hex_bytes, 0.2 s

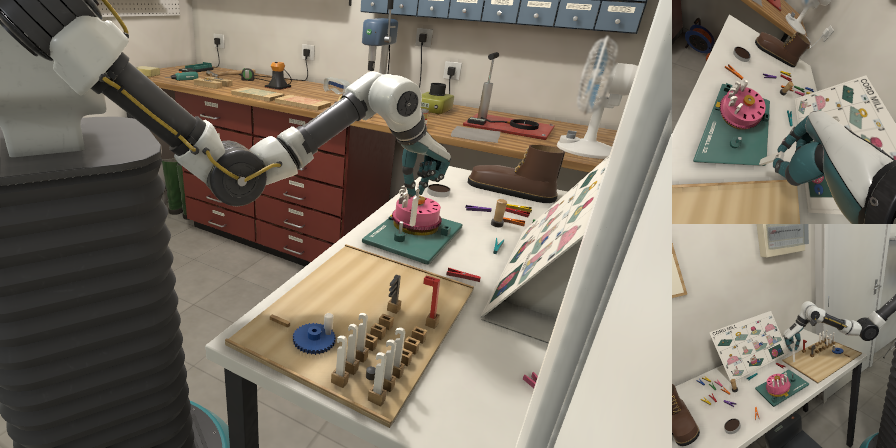R 188 363 909, -1 100 -1, 82 2 57, 2, tips 15 33 124, 16 56 125, 6 45 63, -10 42 56, -22 42 51. Base. Camera 535, 2 45 90, 100 -5 0

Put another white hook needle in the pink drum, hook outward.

99F9B57BF7FA803605FFF800800800800800800800800800800800800800800800800800800
